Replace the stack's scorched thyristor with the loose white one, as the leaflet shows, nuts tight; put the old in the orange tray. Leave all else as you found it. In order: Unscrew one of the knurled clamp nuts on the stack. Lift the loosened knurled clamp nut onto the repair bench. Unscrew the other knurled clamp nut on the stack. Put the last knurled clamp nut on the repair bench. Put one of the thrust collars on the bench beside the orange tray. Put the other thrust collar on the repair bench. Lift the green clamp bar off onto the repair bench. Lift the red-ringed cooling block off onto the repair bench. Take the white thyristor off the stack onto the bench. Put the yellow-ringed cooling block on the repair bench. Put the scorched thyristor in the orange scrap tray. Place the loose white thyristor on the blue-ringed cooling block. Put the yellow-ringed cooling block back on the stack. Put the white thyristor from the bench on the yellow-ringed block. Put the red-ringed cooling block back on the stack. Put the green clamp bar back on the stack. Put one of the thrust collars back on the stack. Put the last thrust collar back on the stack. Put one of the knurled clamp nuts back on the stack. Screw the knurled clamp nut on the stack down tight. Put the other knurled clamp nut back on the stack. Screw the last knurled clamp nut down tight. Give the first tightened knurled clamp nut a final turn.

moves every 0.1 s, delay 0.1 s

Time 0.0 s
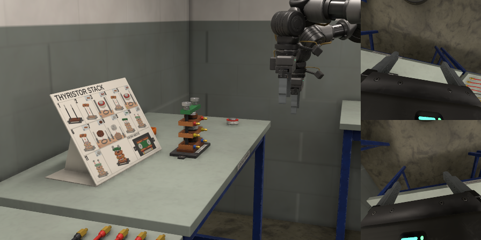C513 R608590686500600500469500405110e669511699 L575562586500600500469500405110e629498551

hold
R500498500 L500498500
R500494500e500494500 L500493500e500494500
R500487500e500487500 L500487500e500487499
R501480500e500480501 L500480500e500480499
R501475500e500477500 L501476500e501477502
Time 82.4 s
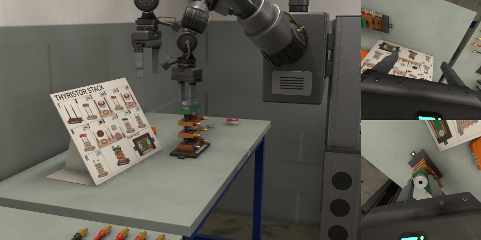C513 R504578653500600500431501573033e523481705 L475544593500600500469500405110e504461538

hold
hold
R500500500500496500500
R500499500500478501500e503492495
R500499500500457501500
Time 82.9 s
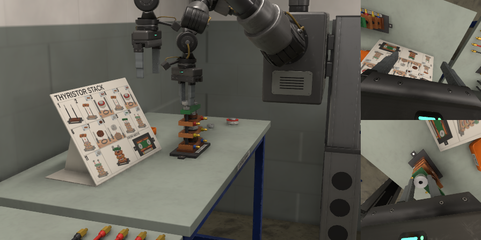C513 R504578653500600500428500570032e523481705 L475544593500600500469500405110e504461538

R500499500500444500500
R500500500500441500500
R500500500500441501500
R500500500500441501500e507487490
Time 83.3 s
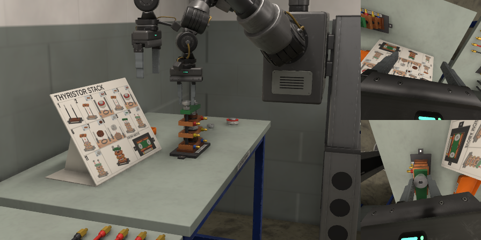C513 R504578653500600500400500504032e525477703 L475544593500600500469500405110e504461538

R500499500500441501500
R500499500500441501500
R500499500500441500500
R500499500500441500500
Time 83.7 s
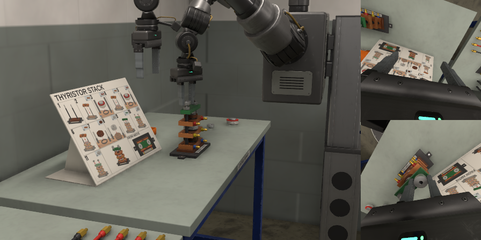C513 R504578653500600500428500431032e528472700 L475544592500600500469500405110e504461538

R501499500500441500500
R500499500500444500500
R500499500500463500500
R500498500
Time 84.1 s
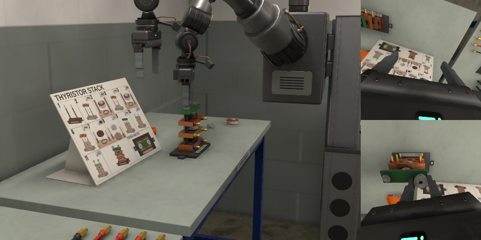C513 R504578652500600500496500400032e530469696 L475544592500600500469500405110e504461538

hold
hold
R500499501500500500500
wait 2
R501491500
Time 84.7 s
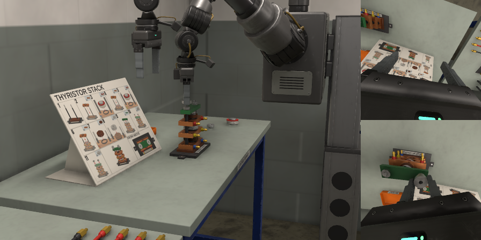C513 R504577653500600500503500400032e531468696 L475544593500600500469500405110e504461538

R500482502500503500500e509486502
R499477510500514500500
R497480519500527500500
R496488526500538500500
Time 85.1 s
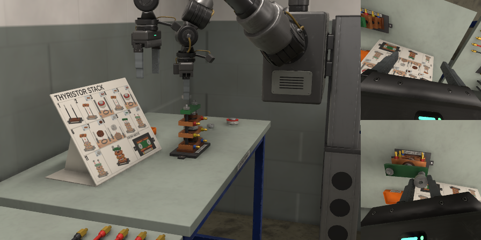C513 R503572654500600500496500400032e533464697 L475544592500600500469500405110e504461538

R495495531500544500500
R495500533500547500500
R494500532500546500500
R494500531500546500500
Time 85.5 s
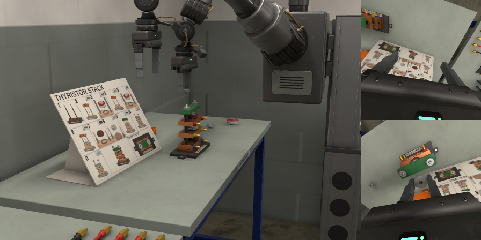C513 R502569665500600500443500418032e534464709 L475544593500600500469500405110e504461538

R495500531500546500500e503505527
R495500532500547500500
R495499532500546500500
R495500532500547500500
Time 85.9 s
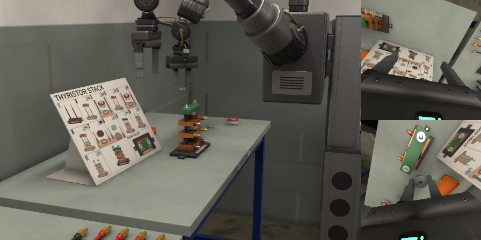C513 R499569677500600500405500468032e534467720 L475544593500600500469500405110e504461538

R495500532501546500500
R494500532501546500500
R494499532500547500500e506506523
R495500531500547500500
